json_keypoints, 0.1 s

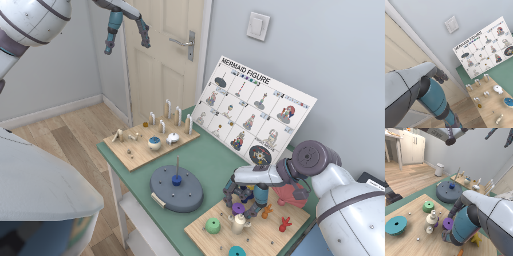R 640 11 34, -20 -3 -98, -21 98 1, 20, tips 22 29 153, 23 87 154, 9 54 92. L 636 562 330, 0 0 -100, -100 0 0, 119, tips 21 14 152, 30 -130 154, 6 -130 154. Camera 239 -167 609, 57 56 -60, 74 -67 8
{"right": {"points": [664.3, 15.1, 151.6, 644.8, -8.7, 33.9, 636.1, 30.7, 34.3], "thumb": [21.8, 29.4, 153.2], "index": [22.8, 86.5, 154.4], "middle": [9.0, 53.8, 92.3]}, "left": {"points": [636.3, 562.2, 449.8, 566.8, 562.2, 329.8, 705.8, 562.2, 329.8], "thumb": [21.5, 13.7, 151.9], "index": [29.9, -129.7, 153.6], "middle": [5.8, -130.2, 154.5]}}

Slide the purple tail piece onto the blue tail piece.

{"right": {"points": [664.3, 15.1, 151.6, 644.2, -6.0, 33.9, 636.8, 28.0, 34.3], "thumb": [21.3, 34.0, 153.2], "index": [22.8, 83.0, 154.4], "middle": [9.0, 54.2, 91.9]}, "left": {"points": [636.3, 562.3, 449.8, 566.7, 562.3, 329.9, 705.7, 562.4, 329.8]}}
